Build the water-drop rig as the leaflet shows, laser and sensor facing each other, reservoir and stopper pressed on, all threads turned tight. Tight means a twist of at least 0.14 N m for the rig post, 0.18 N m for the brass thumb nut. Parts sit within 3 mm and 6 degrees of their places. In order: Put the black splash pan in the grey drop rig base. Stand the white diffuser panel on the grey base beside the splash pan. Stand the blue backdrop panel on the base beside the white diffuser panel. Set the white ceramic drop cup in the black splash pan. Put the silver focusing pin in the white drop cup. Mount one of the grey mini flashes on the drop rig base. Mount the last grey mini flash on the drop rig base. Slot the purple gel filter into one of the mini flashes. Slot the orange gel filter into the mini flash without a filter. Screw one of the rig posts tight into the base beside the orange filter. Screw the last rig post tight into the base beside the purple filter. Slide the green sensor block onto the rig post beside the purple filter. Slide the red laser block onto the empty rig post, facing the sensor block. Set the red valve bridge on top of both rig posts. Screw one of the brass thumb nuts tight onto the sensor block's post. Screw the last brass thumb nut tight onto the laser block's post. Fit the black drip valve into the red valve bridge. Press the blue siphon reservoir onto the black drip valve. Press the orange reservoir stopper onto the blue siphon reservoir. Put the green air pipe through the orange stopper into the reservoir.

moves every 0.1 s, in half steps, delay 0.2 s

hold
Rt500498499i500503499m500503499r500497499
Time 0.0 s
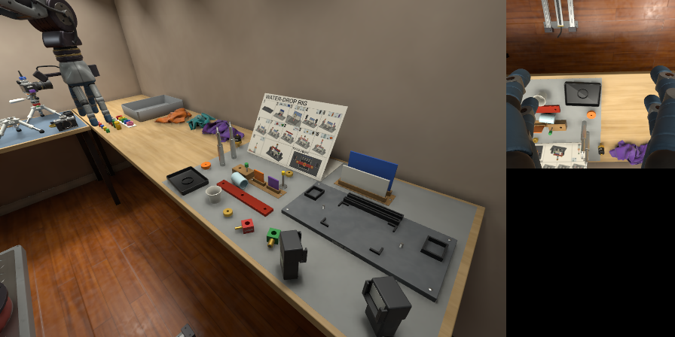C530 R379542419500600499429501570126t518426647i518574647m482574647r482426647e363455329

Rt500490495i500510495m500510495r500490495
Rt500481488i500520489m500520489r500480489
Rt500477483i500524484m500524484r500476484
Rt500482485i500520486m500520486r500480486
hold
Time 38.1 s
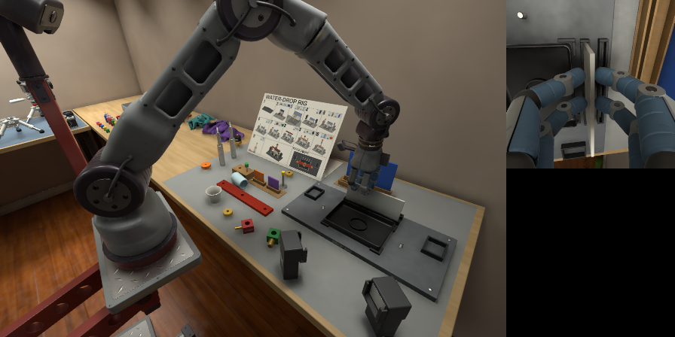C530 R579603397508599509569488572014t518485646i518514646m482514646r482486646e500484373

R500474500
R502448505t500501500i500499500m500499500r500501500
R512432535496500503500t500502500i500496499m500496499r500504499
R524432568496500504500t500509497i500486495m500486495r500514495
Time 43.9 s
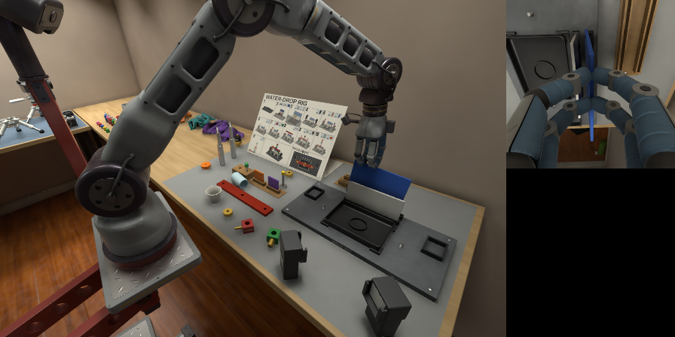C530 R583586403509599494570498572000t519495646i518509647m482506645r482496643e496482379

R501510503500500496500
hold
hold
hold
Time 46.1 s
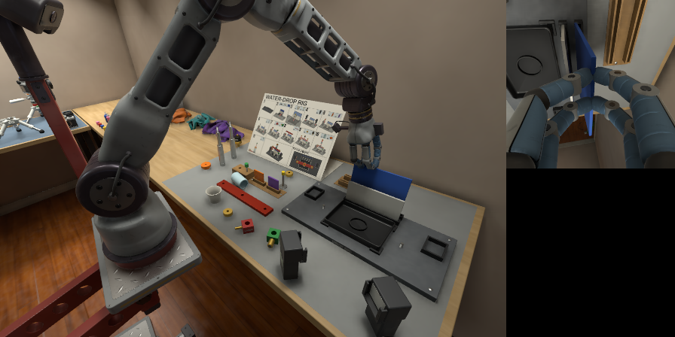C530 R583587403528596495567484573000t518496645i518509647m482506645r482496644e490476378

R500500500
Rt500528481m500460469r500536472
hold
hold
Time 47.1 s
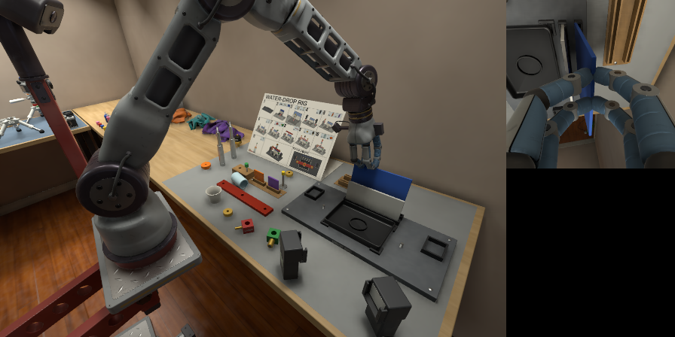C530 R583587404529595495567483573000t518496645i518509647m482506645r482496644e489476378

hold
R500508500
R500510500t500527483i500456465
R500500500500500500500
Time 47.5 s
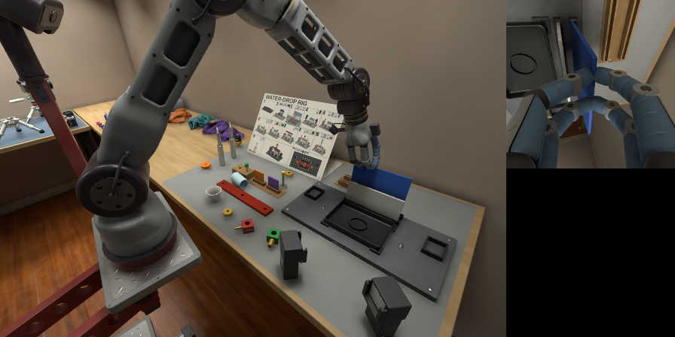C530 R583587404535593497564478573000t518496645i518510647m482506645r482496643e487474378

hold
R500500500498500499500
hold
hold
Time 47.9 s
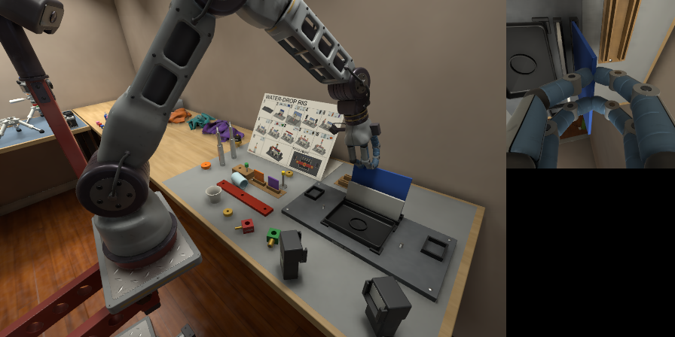C530 R583587404535594497564478574000t518496645i518510647m482506645r482496644e487474378

hold
R500502500t500525485i500458469m500463473r500534476
Rt500512494i500478489m500481490r500517491
Rt500499500i500499500m500499500r500501500
Ri500501500m500501500r500499500
Rt500499500
Ri500500499m500500499r500500499
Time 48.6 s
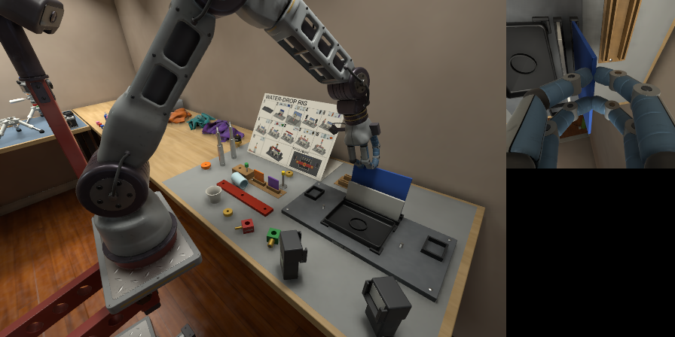C530 R583587404535593497564478574001t518494645i518511648m482507646r482495645e487474378

Rt500498499i500500499m500501499r500499499
Rt500496499i500502499m500503499r500498499
Rt500496500i500502499m500502500r500499500
Ri500502500m500502501
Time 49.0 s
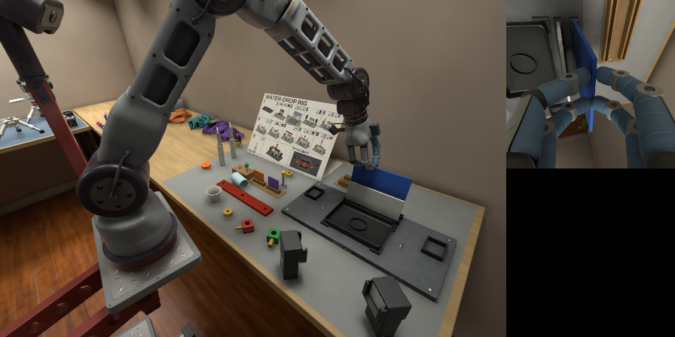C530 R583587404536593496564478574005t518492645i518513647m482509645r482493644e487474378

Rt500498501i500501500m500503501r500497502
Rt500498501i500499500r500496502
Rt500498501r500496502
Rt500498501r500497501
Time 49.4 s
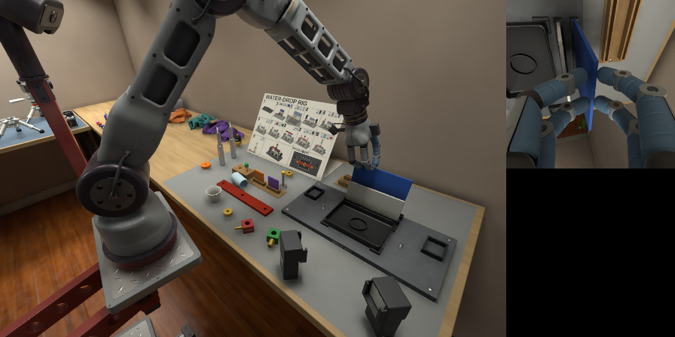C530 R583587404536593496564478574010t518489645i518515647m482512646r482491645e487474378

R500502500500498500500r500498501
R503504499499496506500m500501501
R505506498500496518500
R508506497501500525500m500501500r500499500
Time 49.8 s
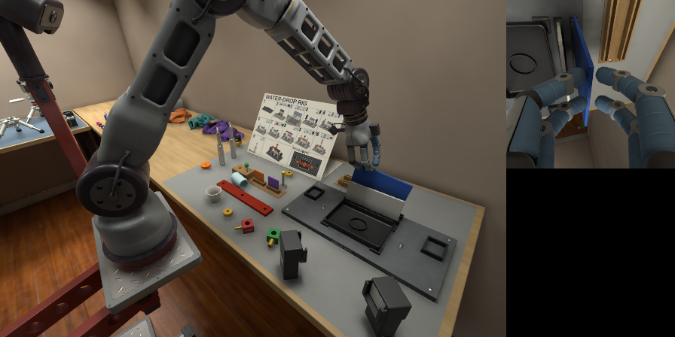C530 R583587404534594497563480575011t518487646i518514647m482513646r482488646e488475378

R507504499500502527500
R507504499500504527500
R507506499500504527500
R505506498500506527500
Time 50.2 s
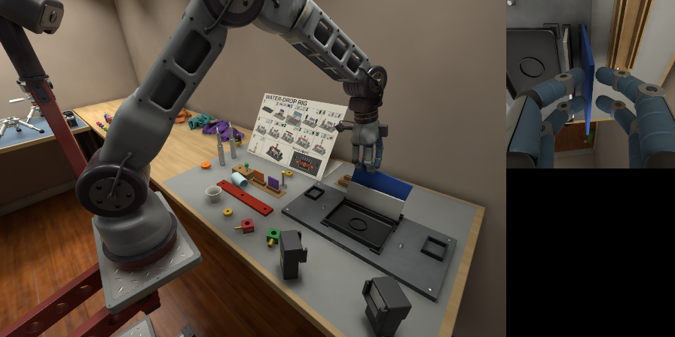C530 R584588403516599496567492574011t518487646i518514647m482513646r482487646e495481378

R504504500500506527500
R503502499502504519500
hold
hold
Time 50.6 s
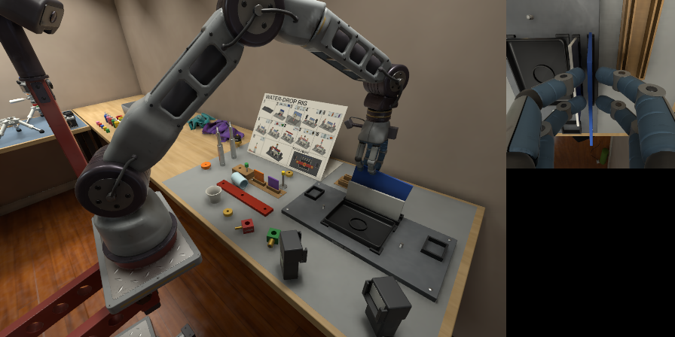C530 R584589403498600497570504571011t518487646i518514647m482514646r482487646e502488379

hold
R504506496511502505500
R509510491520500510500
R509510491516500508500
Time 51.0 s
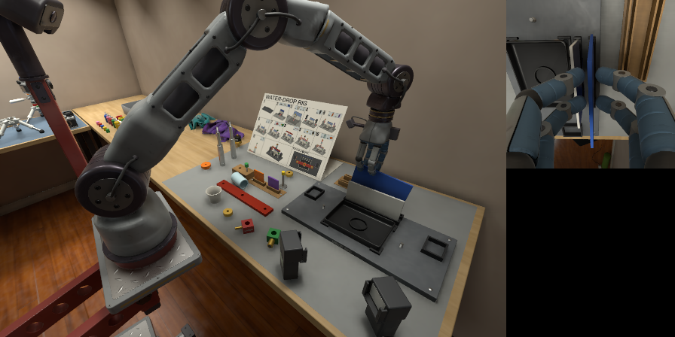C530 R584590403497600500570503571011t518487646i518514647m482514646r482487646e503489378

hold
R500500500
hold
Rt500503500i500497500m500497500r500503500
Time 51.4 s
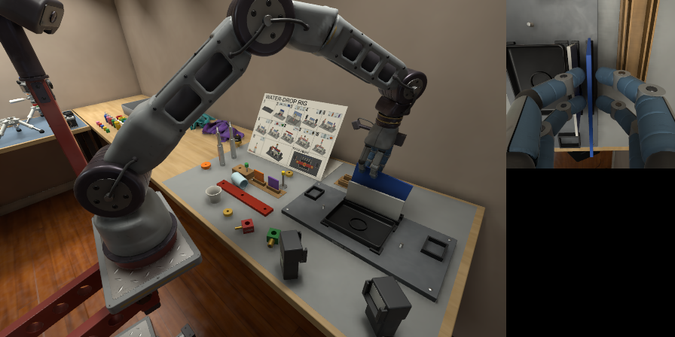C530 R585591402493600507570500571011t518487646i518514647m482514646r482487646e505491376

Rt500505500i500495500m500496500r500504500
Ri500495500m500496500r500504500
Rt500505500i500495500m500496500r500505500
Rt500499500i500499500m500496500r500505500
Rt500499500m500500501r500502500
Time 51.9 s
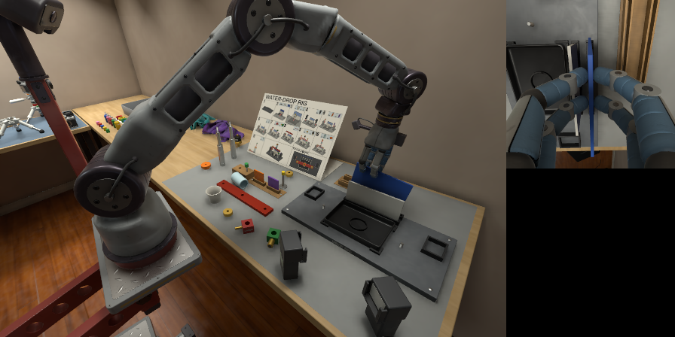C530 R585591402493600507570500571002t518492647i518510647m482510647r482491647e505491375

Rt500514493i500479489m500481490r500518490
Rt500527484i500463475m500464476r500535475
Rt500535475i500453461m500454461r500545461
Rt500533476
Rm500456463r500543464
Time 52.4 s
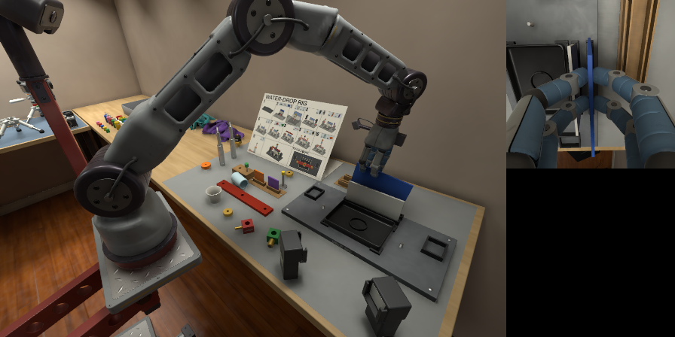C530 R585591402493600507570500571000t518493646i518508646m482508646r482493645e505491375

Rt500532477i500455462
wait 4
R498498499501500498500
R497498496500500496500
R501498494499500493500
R504498493498500495500
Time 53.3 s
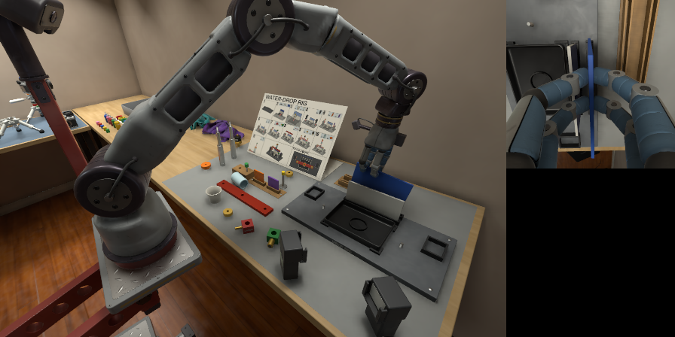C530 R585591402494600507570499571000t518494645i518508646m482508646r482494645e505490375

R504498496497500496500
hold
R499502502496500498500
R496506503496500496500
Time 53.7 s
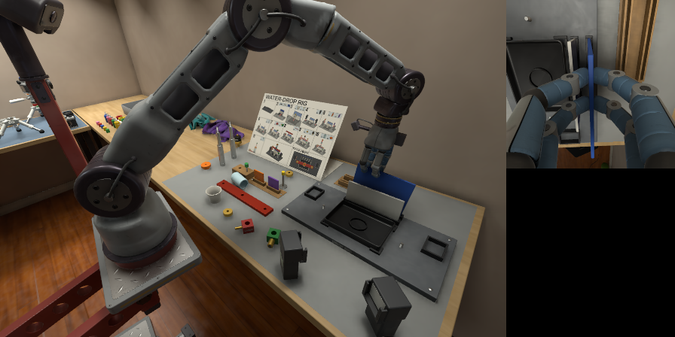C530 R586591401497600506570498571000t518494645i518508646m482508645r482494645e504489375

R495508506496500496500
R493508505496500496500
R495508506496500496500
R496508504496500496500
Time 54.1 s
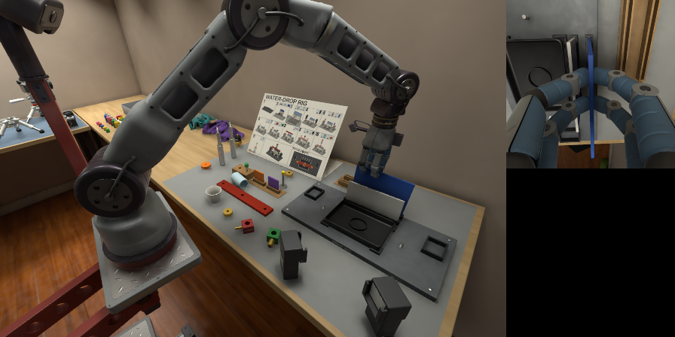C530 R585592401500600503570498571000t518494645i518508646m482508645r482494645e503488376

R498508504
R500508500
hold
R498502499
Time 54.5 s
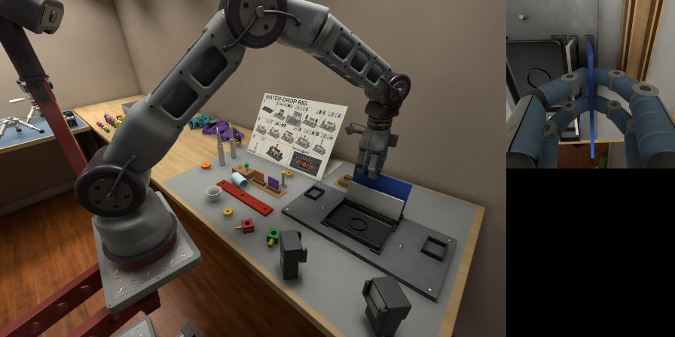C530 R584594402502600501570498571000t518494645i518508646m482508645r482494645e502488377

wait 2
R500500500t500522487i500466478m500468480r500531480
Rt500506498i500491497m500491497r500508497
Rt500499500i500500501m500500501r500500501
R500500500i500501500m500501500r500499500
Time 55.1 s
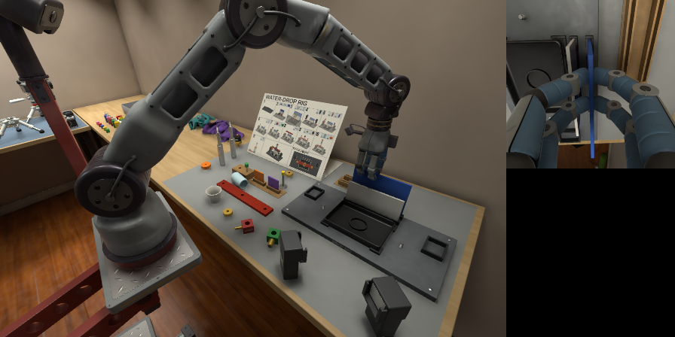C530 R584594402502600501570498571000t518494645i518508646m482508646r482493645e502488377

Rt500500499
Rt500500499i500500499m500500499r500500499
Rt500499499i500501499m500501499r500499499
hold
Rm500501499
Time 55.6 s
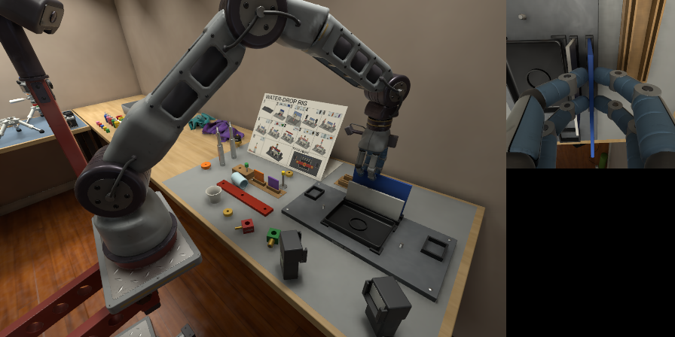C530 R584594402502600501570498571004t518490645i518511646m482511646r482490645e502488377

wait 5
Rt500498500i500502500m500502500r500498500
hold
Rt500498501m500502501r500497501
Rt500498501i500502501m500502501r500497501
Rt500497501
Rr500498501
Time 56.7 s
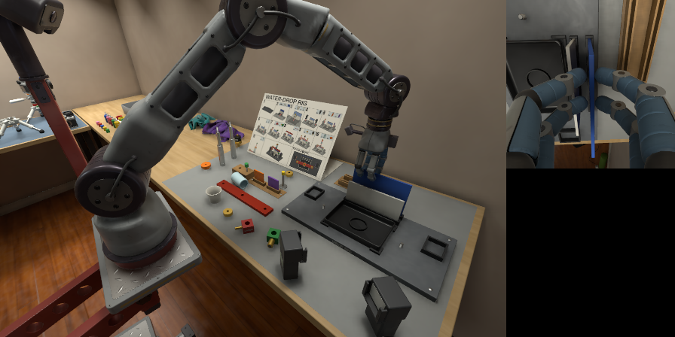C530 R584594402502600501570498571009t518488646i518513646m482513646r482488646e502488377

Ri500501500
R500488500
R500468500m500501501
R499454502
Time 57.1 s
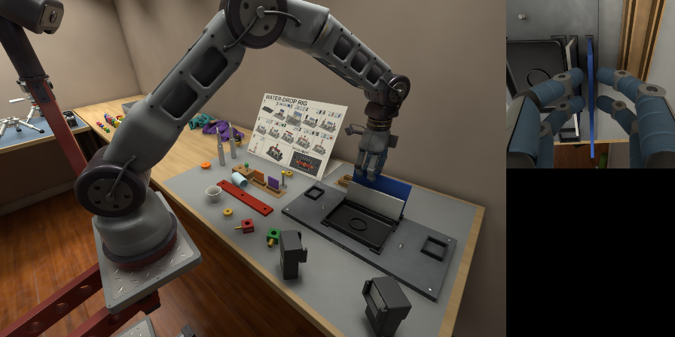C530 R584593402502600501570498571013t518486646i518514647m482514646r482486647e502487377

R499454502
R500464500
hold
hold
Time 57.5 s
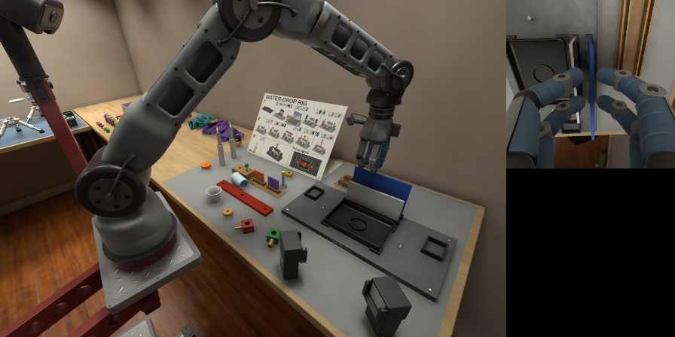C530 R584584402502600501570498571013t518486646i518514647m482515647r482486647e499484377

hold
R500500500
hold
hold
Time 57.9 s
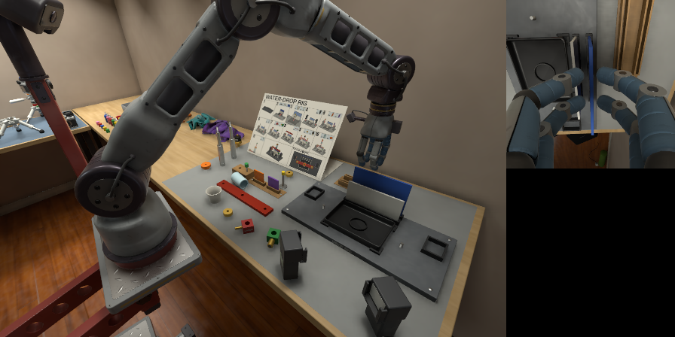C530 R584584402502600501570498571013t518486646i518514647m482515647r482486647e499484376

B498500495
B490499481
B480497463
B472495447
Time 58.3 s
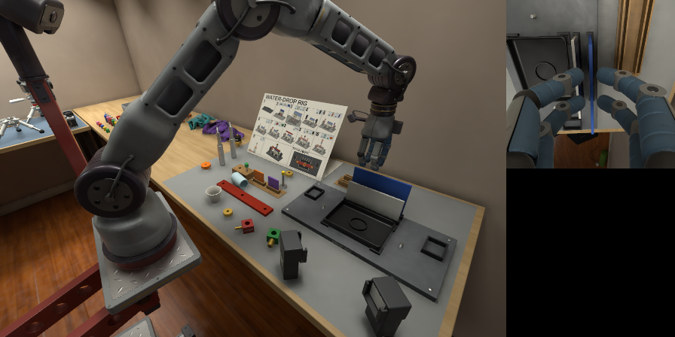C530 R585584397502600500571498570013t518486646i518515647m482515647r482486647e499484373

B469494440
B469493441
R499500502 B475493450
B484494466
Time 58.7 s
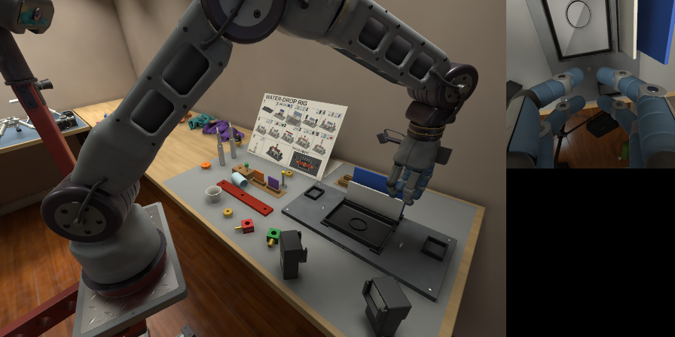C530 R588584351502600500582498557013t518486646i518515647m482515647r482486647e499484341

B494497486
R499500502498500499500
hold
hold
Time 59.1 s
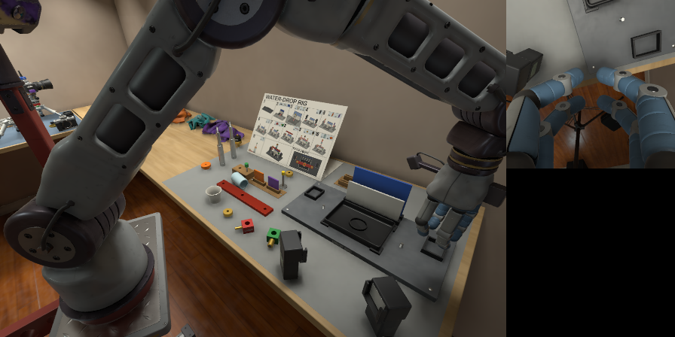C530 R587584334502600500585498552013t518486646i518515647m482515647r482486647e498484329

hold
hold
R478488513t500498501i500502500m500502500r500497500
R453478532500498500500t500494501i500506500m500505500r500494500
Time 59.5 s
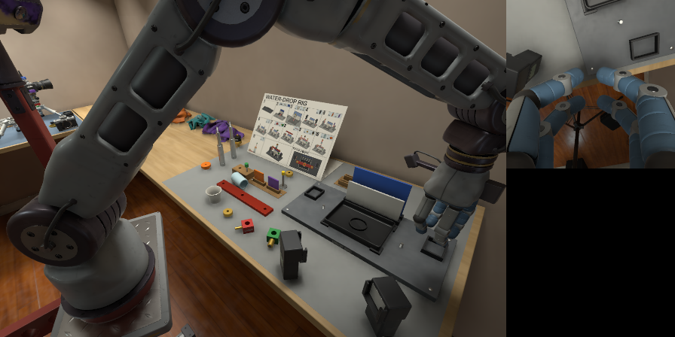C530 R587584334503600500585498552013t518486646i518515647m482515647r482486647e498484330

R422482553500496500500t500491500i500509500m500509500r500491500
R400502566499494502500t500489500i500511500m500511500r500489500
R386512575500494500500t500489500i500512500m500512500r500488500
R386518575502494501500t500488500i500512500m500512500r500488500
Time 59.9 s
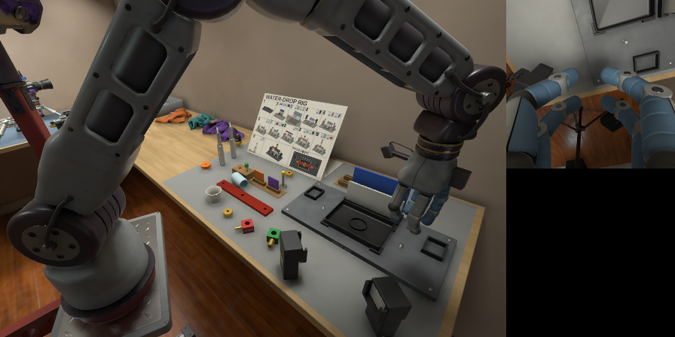C530 R572581344503600500584498555029t518477647i518522647m482522647r482478647e487474334

R386520575501494503500t500488500i500512500m500512500r500488500
R386522575499494502500t500491500i500510500m500510500r500490500
R386524575499494502500
R387524573501494503500
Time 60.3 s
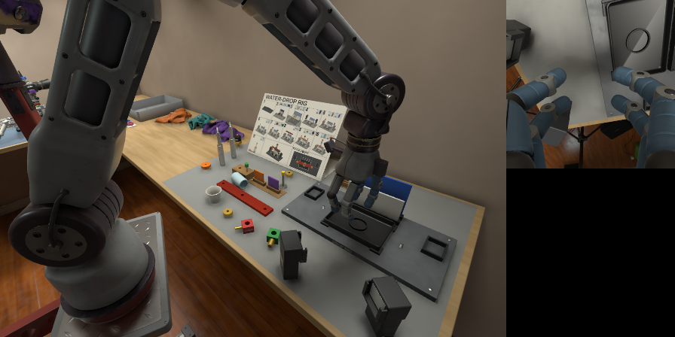C530 R548585360503600499581498558057t518463647i518536647m482536647r482464647e473466340

R386524575501494503500
R386522575502494501500
R386524575502494501500
R387522573501494503500
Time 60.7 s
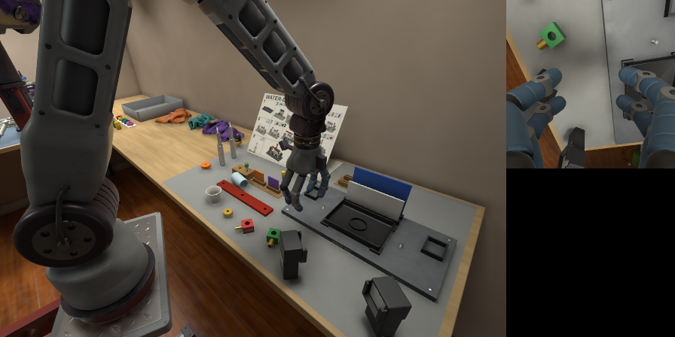C530 R524590375502600499579499562061t518461647i518539647m482539647r482461647e462461345

R386524575501494503500
R386522575501494503500
R386524575501494503500
R388524576501494503500
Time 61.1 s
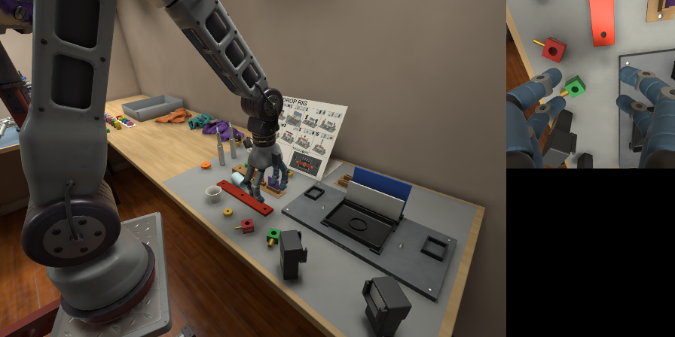C530 R500595391502600499576499565062t518461647i518539647m482539647r482461647e453459352

R386526575501494503500
R388528576502494501500
R389532574501494503500
R394538572501494503500
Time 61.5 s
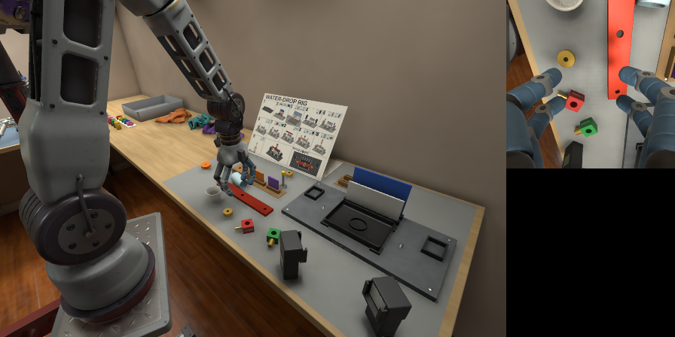C530 R476601406502600499573499568062t518461647i518539647m482539647r482461647e445460361

R421542555
R451538536502498501500
R478526518
hold
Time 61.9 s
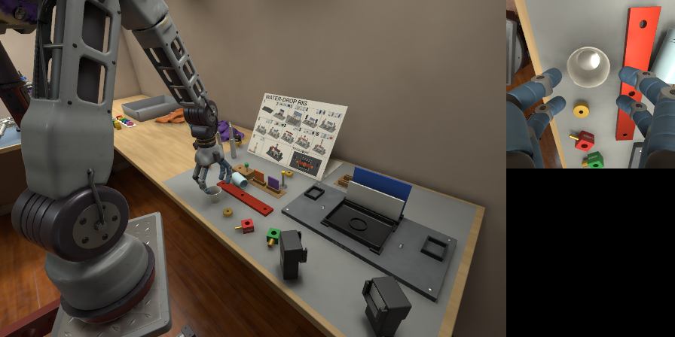C530 R460609417501600499571500571062t518461647i518539647m482539647r482461647e441464372

R501502503
hold
hold
R500500500
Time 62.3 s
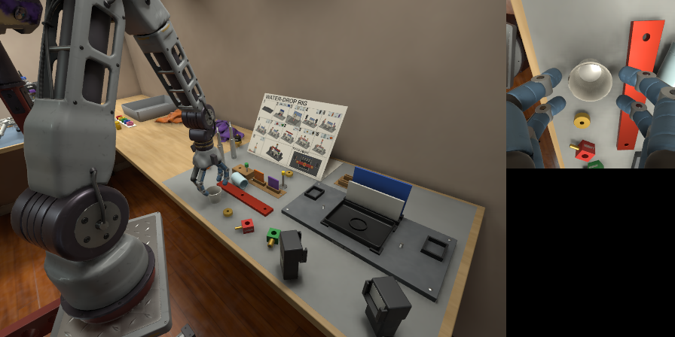C530 R458610418501600500571500571062t518461647i518539647m482539647r482461647e441465374

R500504500
R501520498
R501536498t500502500i500498500m500498500r500502500
R501532498499500502500t500505500i500495500m500495500r500505500
R500516500t500509500i500491500m500491500r500509500
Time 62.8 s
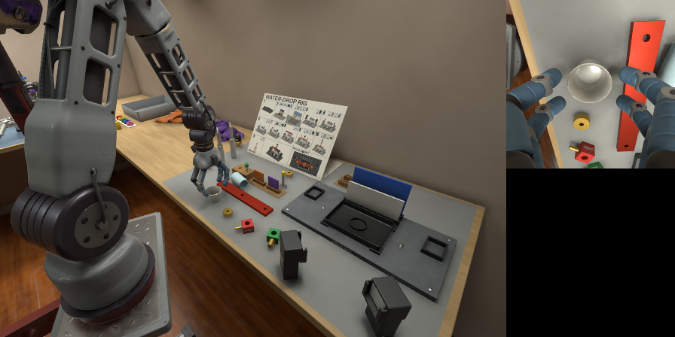C530 R458613418501600500571500571062t518461647i518539647m482539647r482461647e442467377

R500506500t500511500i500489500m500489500r500511500
Rt500511500i500488500m500488500r500512500
Rt500502499i500498499m500497499r500502499
Rt500505498i500493498m500492498r500507498
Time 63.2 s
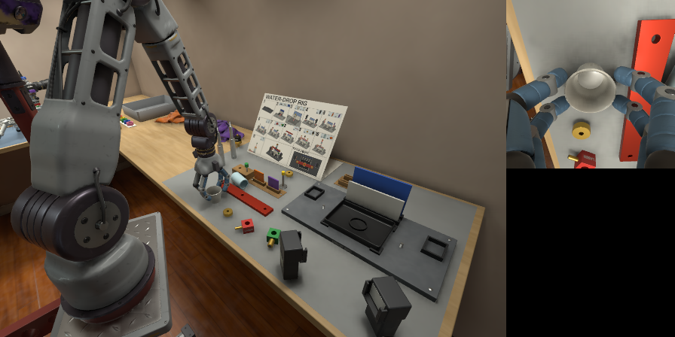C530 R458616418500600499571500571043t518471647i518530647m482530647r482470647e443468379

Rt500510496i500485495m500484495r500515495
Rt500515495i500480494m500479493r500521493
Rt500514496r500520494
Rm500481494
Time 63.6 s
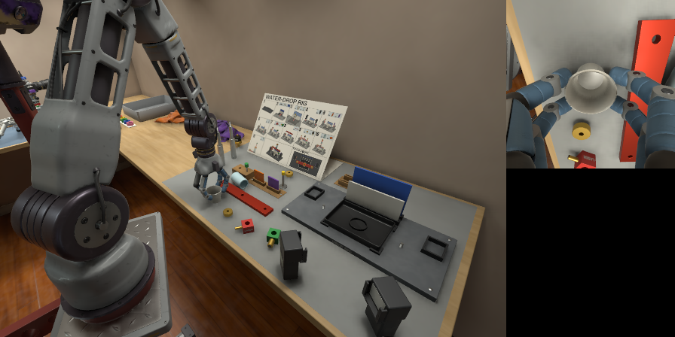C530 R458616418500600499571500571037t519474646i518527646m482527646r482473646e443468379

R501494498
R505474498r500518495
R516454495
R555456480
